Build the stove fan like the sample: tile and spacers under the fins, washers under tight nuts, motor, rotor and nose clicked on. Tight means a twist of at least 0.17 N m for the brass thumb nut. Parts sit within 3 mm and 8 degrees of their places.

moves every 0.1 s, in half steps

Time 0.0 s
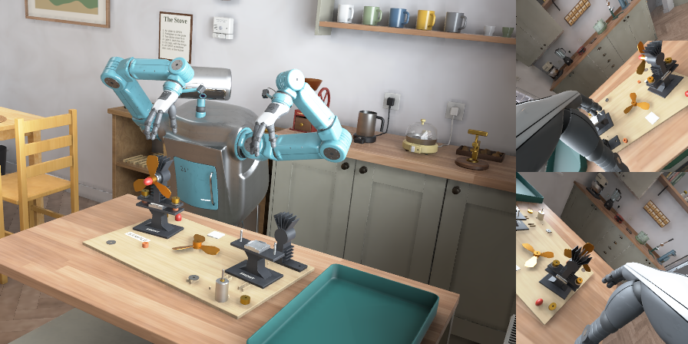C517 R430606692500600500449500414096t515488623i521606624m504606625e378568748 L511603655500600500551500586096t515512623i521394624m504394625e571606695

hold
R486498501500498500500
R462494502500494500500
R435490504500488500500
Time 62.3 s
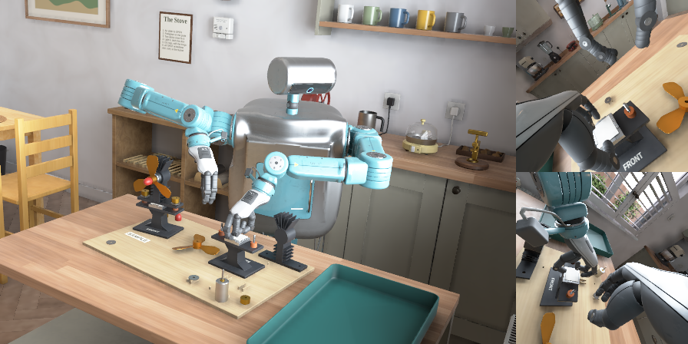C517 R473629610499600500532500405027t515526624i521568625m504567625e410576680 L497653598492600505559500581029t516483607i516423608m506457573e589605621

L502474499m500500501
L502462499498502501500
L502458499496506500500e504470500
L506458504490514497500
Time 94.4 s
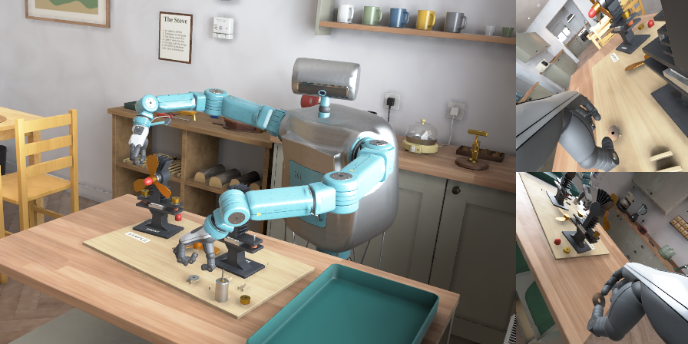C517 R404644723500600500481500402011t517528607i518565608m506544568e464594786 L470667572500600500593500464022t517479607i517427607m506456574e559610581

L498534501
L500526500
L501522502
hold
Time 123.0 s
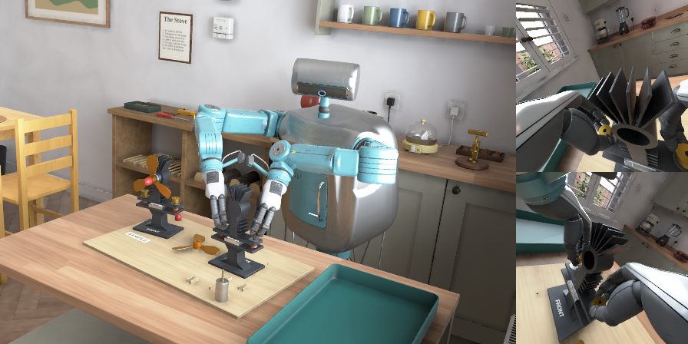C517 R486644607523597496496497400016t515533624i521563625m504564625e466595705 L508642590466594494489503599016t515469624i521438626m504438625e579588575

hold
hold
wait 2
L499498503497500499500
L500496504496500500500
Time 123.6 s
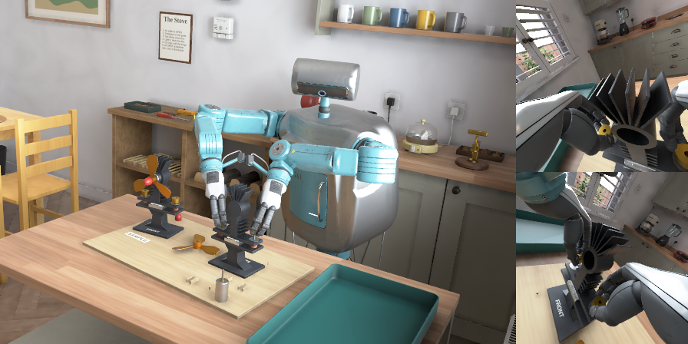C517 R486644607523597496496497400016t515533624i521563625m504564625e466595705 L508642590466594493489504599016t515469624i521438626m504438625e578588575

L500496504496498500500
hold
hold
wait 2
L499502498501502497500
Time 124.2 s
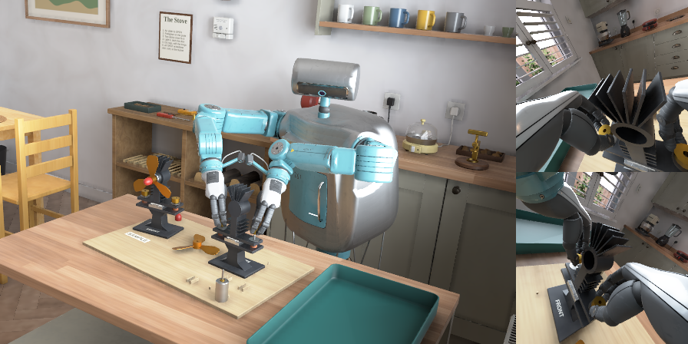C517 R486644607523597496496497400016t515533624i521563625m504564625e466595705 L508641590466594491488505599016t515469624i521438626m504438625e577588576

L499504498502502495500
L500506500500500496500
Ri500490497m500492497 L498508501
L498512501
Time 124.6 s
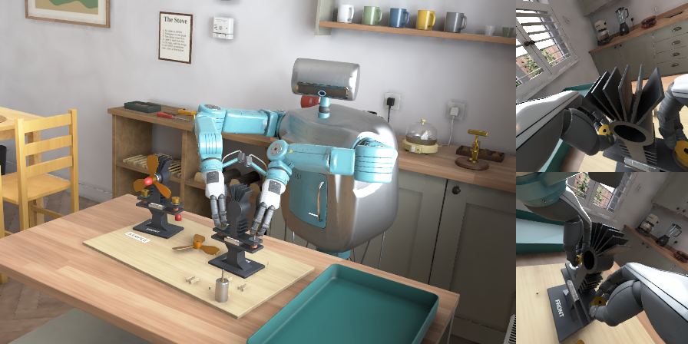C517 R486644607523597496496497400016t515533624i521563625m504564625e466595705 L508642590469595491489505599016t515469624i521438626m504438625e576588576

L500514500
hold
hold
hold
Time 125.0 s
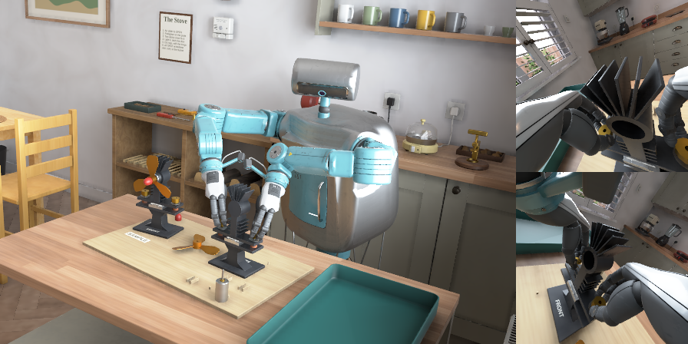C517 R486644607523597496496497400015t515533624i521563625m504564625e466595705 L508644590469595491489505599016t514469624i521438626m504438625e576589576

R500500500500506500500 L500500500500506500500t502481494i499515495
R500500500500512500500 L500500500500512500500
R500500500500514500500 L500500500500514500500
R500500500500514500500 L499500498500514500500t502483495m500506498
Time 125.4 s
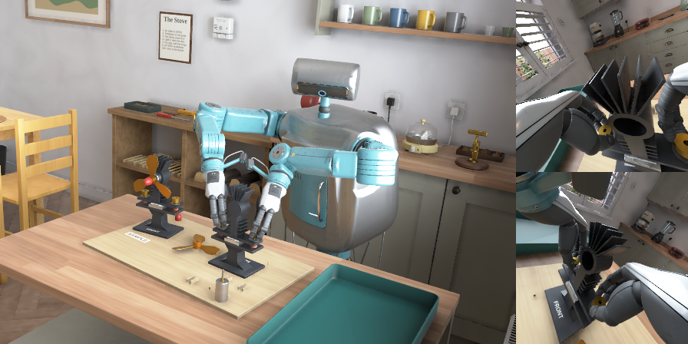C517 R486644607523597494489497401015t515533624i521563625m504564625e466593705 L508644590468595494495505600016t515469624i521438626m504438625e578589575

R500500500500514500500 L499500498500514500500i499514495m500505498
R500500500500512500500t501513496i499493498m500494498 L500500500500512500500t501488497i499510497m500504499
Rt500504499i500498499m500498499 Lt500495499i500503499m501501500
R498500501500500496500t500499500i500501500m500501500 L498500501501500502500t499500500i500499500m501499500
